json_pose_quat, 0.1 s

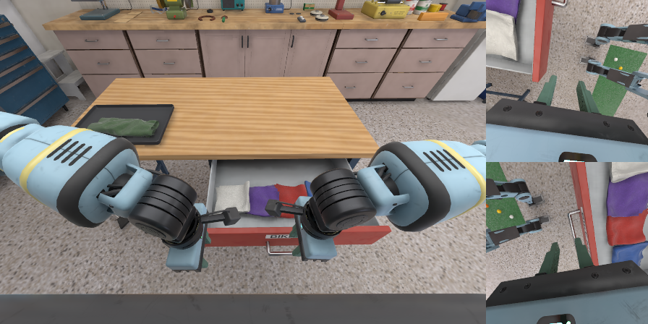R 315 -125 906, 2 10 -100, 100 -1 2, 31. L 295 87 911, -1 -11 -99, -100 1 0, 39. Base. Head 0 49. Camera 168 0 1360, 66 0 -75, 0 -100 0
{"right": {"position": [0.315, -0.125, 0.906], "rotation": [0.028, -0.711, -0.702, -0.040], "gripper": 0.031}, "left": {"position": [0.295, 0.087, 0.911], "rotation": [0.040, 0.702, -0.710, 0.036], "gripper": 0.039}, "base": [0.000, 0.000, 0.000], "head": [-0.001, 0.849]}

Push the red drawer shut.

{"right": {"position": [0.316, -0.127, 0.895], "rotation": [0.000, -0.709, -0.703, -0.058], "gripper": 0.025}, "left": {"position": [0.294, 0.087, 0.911]}}
